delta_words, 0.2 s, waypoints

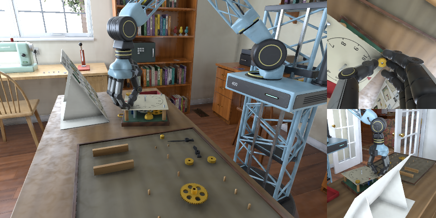R -145 295 790, 0 100 0, -76 0 -64, 19, tips 0 -20 175, 30 11 175, 0 22 179, -30 10 175. Base. Camera 396, 1 38 93, 100 -2 0

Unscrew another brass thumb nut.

R left 2 near 1 ccw 25 close 15t500513494i500501500m500487496r500501500 B500500500
